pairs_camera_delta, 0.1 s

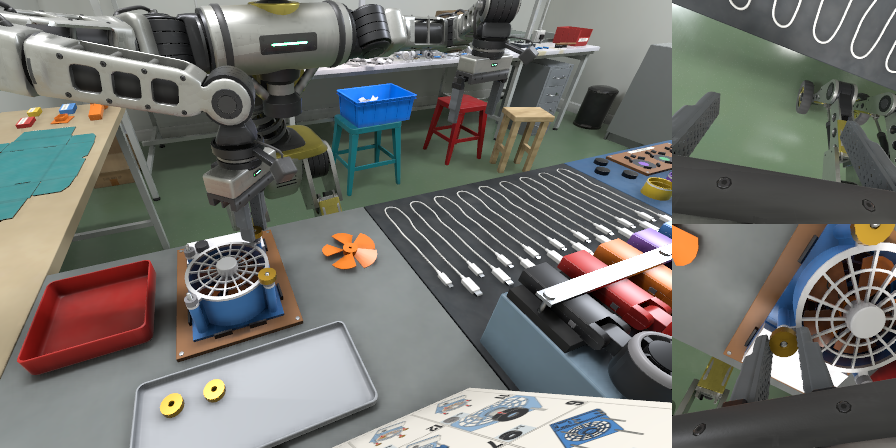R -134 7 533, 0 80 60, -39 55 -74, 24. L 318 -259 760, 0 80 60, -88 28 -38, 110. Base. Camera 1223, 0 -80 -60

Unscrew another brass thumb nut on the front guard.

R: position x=-1 y=+0 z=+0 rotation rx=+0.0 ry=+1.2 rz=+1.1 grip=-24 | L: position x=+0 y=+0 z=+0 | base forward=+0 left=+0 turn_left=+0.0
